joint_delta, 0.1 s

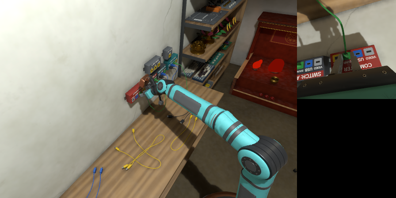R joints 14 5 94 30 34 -39, 866 -143 264, 79 9 -61, -11 99 0, 23. Camera 213 449 1037, 52 -51 -68, -73 -68 -6

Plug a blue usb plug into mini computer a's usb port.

R502479512496508504500
